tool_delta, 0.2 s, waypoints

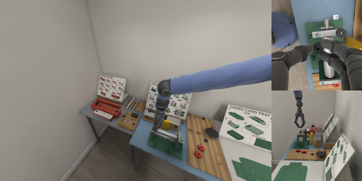R 160 617 415, 0 100 0, 56 0 83, 14, tips 0 -19 176, 15 19 178, -15 17 177. Base. Camera 828, 0 56 83, 100 0 0

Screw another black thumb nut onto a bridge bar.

R508498514500500493486t500509497i500491497m500494498 B500500500
